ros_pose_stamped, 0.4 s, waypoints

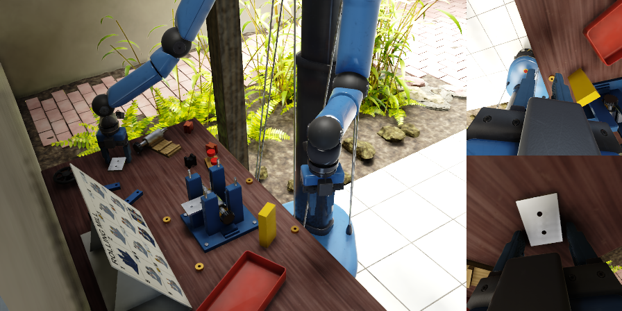R 464 -487 812, 0 0 -100, 58 -81 0, 68. L 457 317 981, 0 0 -100, 64 -77 0, 30. Base. Camera 1221 696 1778, -61 -52 -60, -60 79 -7
right_pose: {position: {x: 0.4639, y: -0.4871, z: 0.8123}, orientation: {x: 0.952, y: 0.307, z: -0.002, w: 0.001}}
right_gripper: {position: 0.0681}
left_pose: {position: {x: 0.4573, y: 0.3169, z: 0.9812}, orientation: {x: 0.940, y: 0.341, z: 0.002, w: 0.001}}
left_gripper: {position: 0.0299}
base: {forward: 0.0000, left: 0.0000, turn_left: 0.000}

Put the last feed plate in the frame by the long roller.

right_pose: {position: {x: 0.4642, y: -0.4871, z: 0.8128}, orientation: {x: 0.950, y: 0.311, z: -0.002, w: 0.001}}
right_gripper: {position: 0.0280}
left_pose: {position: {x: 0.4576, y: 0.3167, z: 0.9811}, orientation: {x: 0.940, y: 0.341, z: 0.002, w: 0.001}}
base: {forward: -0.0001, left: -0.0001, turn_left: 0.000}
